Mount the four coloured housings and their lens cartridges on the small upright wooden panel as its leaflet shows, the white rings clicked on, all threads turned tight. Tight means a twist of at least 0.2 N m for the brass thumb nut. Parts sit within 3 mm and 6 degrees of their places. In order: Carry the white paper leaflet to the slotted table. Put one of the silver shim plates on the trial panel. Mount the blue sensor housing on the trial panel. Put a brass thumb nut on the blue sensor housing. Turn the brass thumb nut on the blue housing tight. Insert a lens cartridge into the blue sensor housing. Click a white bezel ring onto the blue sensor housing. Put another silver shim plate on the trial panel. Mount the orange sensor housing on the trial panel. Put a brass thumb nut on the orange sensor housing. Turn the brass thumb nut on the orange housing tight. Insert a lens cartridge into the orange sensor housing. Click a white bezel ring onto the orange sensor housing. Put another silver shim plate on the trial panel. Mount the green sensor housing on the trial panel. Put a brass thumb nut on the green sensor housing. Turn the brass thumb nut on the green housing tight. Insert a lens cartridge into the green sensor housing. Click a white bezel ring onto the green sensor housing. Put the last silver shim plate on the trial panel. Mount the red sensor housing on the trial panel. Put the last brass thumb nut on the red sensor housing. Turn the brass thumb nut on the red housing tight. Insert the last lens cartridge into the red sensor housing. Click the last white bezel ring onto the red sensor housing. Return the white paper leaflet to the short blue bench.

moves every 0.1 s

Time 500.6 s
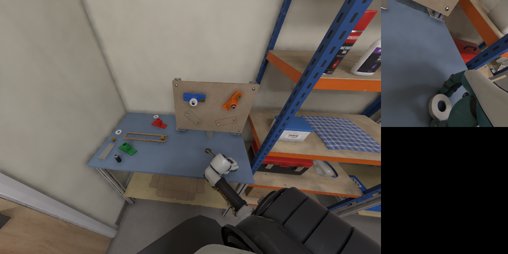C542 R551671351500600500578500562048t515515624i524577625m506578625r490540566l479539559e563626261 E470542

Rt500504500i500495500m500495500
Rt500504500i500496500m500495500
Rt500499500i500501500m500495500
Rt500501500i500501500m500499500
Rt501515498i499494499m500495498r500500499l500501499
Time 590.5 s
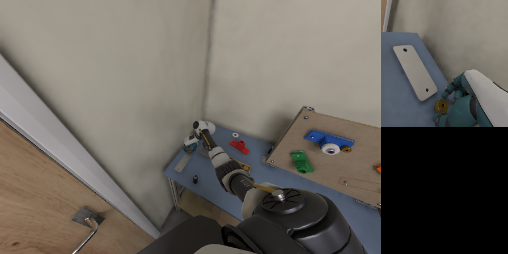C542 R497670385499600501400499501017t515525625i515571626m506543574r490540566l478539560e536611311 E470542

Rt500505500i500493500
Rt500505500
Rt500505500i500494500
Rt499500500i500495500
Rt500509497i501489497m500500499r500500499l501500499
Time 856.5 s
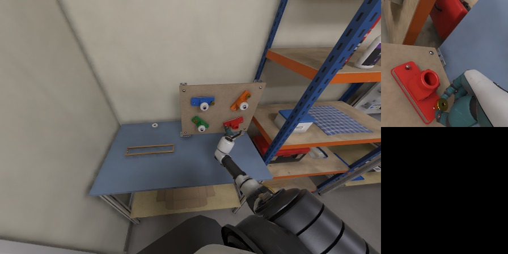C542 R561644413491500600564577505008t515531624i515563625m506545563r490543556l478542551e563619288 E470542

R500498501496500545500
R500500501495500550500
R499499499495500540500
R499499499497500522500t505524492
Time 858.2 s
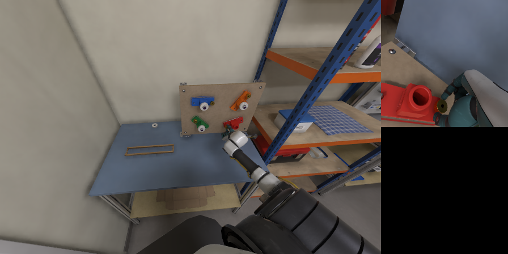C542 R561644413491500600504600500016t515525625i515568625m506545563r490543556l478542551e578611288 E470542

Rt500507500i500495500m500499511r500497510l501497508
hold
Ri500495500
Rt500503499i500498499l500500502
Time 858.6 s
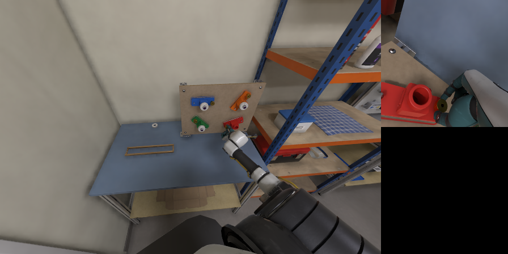C542 R561644413491500600504600500011t516528625i515564626m507544574r490540566l479539559e578611288 E470542

Rt500507498i501494498m500500499r500501499
Rt500508498i501493498m500500497r500500497l500500498
hold
Rm500500497r500500497l501500497
Rm500500497r500500497
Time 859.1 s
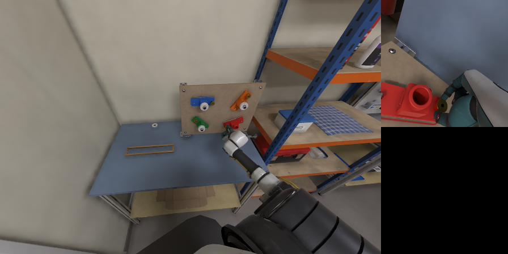C542 R561644413491500600504600500010t516528625i516563625m507544570r490540562l479539556e578611288 E470542

Rm500500497l501501498
hold
Ri500495499m500500498r500501499l500501498
hold
hold
Rr500501499
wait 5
Rt500502499i500498499m500500501r500500501l500500501
Rt500496500i500504500m500500502r500500502l500500502
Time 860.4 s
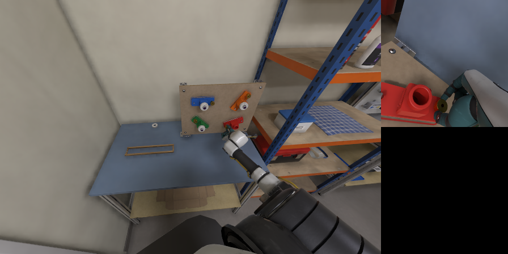C542 R561644413491500600504600500011t515528625i515564625m507544567r490541560l479540554e578611288 E470542

Rt498496500i501505500m500500503r500500503
Rt493498500i507503500m500500503l501499502
Rt488502500i512498500m500500503r500500502l501499502
Rt486506500i514494500r500499502
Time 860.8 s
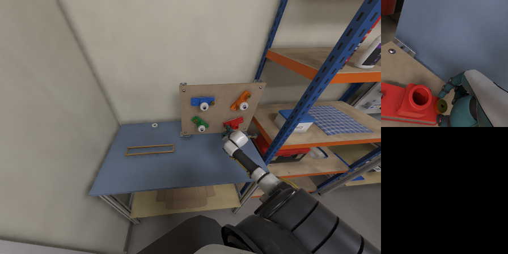C542 R561644413491500600504600500014t506526625i525566626m507544571r491541563l479539557e578611288 E470542

Rt490507500i509493500m500500502l500500501
Rt497508500i502493500r500500501l500500501
Rt504509500i497492499r500500501
Rt507509499i495492498r500500501l500500501
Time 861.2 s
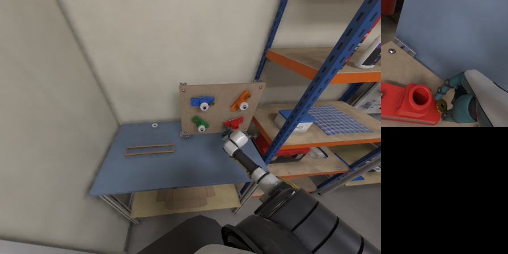C542 R561644413491500600504600500002t501534625i529557625m507544573r491541564l479539558e578611288 E470542

Rt507505500i496495499m500500501r500500501
Rt507503500i496496499
Rt508503500i496497499r500500501
Rt508503499i495497498
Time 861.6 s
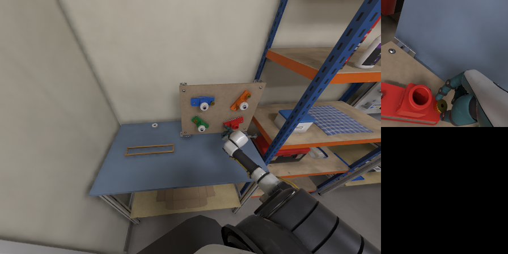C542 R561644413491500600504600500004t503533625i526559626m507544573r491541565l479539558e578611288 E470542

Rt509503499i494497498l500500501
Rt510504499i494496498
Rt510505499i494496498
Rt510506498i495495498
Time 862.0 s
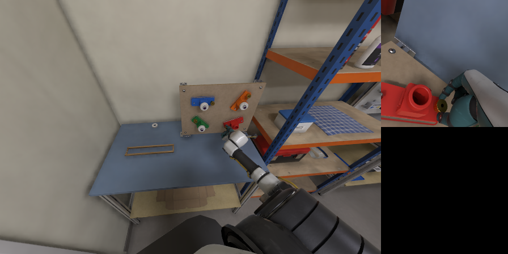C542 R561644413491500600504600500009t510529625i518563626m507544573r491541566l479539559e578611288 E470542

hold
Rt504499500i498501500
Rt502496500i499504500m500501501
Ri500505500
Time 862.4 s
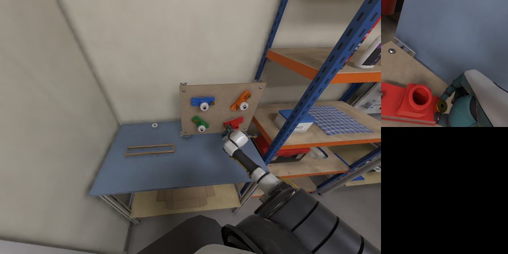C542 R562644413491501600504600500014t515526625i515565626m507545574r491541566l479539559e578611288 E470542

Rt497498500i504503500
Rt490501500i510500500
Rt485505500i513495500
Rt487507500i512493500
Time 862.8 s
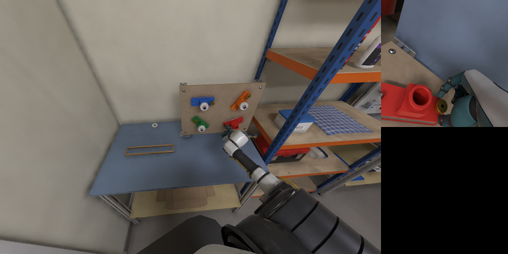C542 R561644413491500600504600500013t502527625i528565626m507545574r491541566l479539559e578611288 E470542

Rt495508500i505493500
Rt503509499i499492499
Rt507509499i495492498
Rt507505500i495494499
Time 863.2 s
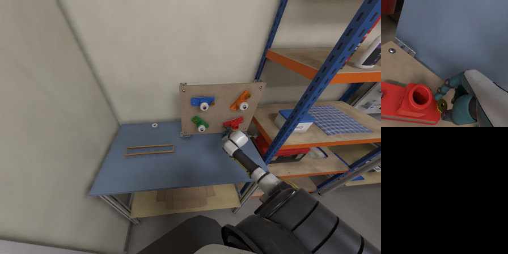C542 R561644413491500600504600500002t501535625i529557625m507545574r491541566l479539559e578611288 E470542

Ri496496499
Rt507503500i496496499
Rt508504499i495497498
Rt509504499i494497498
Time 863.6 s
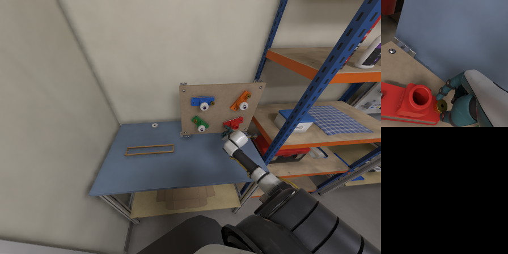C542 R561644413491500600504600500006t504532625i525560626m507545574r491541566l479539559e578611288 E470542

Rt510504499i494497498
Rt510505499i494496498
Rt510506498i495495498
Ri496494498
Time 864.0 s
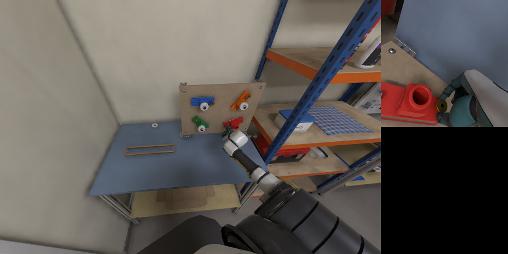C542 R561644413491500600504600500010t512528625i517563626m507545574r491541566l479539559e578611288 E470542

Rt504500500i497501500
Rt503497500i499503500
Rt502496500i500505500
Rt499497500i502504500
